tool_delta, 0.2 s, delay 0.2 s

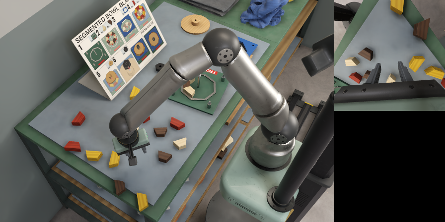R -114 1065 629, 11 98 17, -95 15 -28, 44. Camera 1162, -1 80 61, 100 1 0

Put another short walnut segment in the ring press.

R568577500503497510500
